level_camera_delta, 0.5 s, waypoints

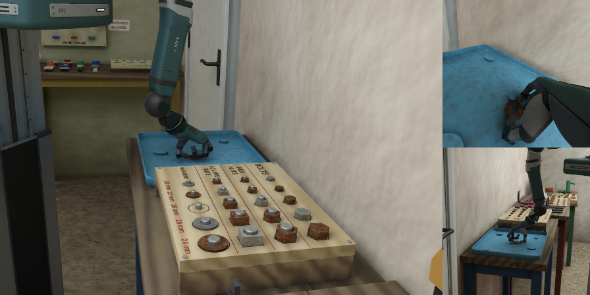R -65 482 1302, -6 95 30, 98 0 18, 20, tips 17 21 107, 17 70 108, 7 43 71. Base. Camera 486, 1 32 95, 100 -5 0

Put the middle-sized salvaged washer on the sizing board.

R500469500500499500497t500501499i501496499m500501496 B500500500
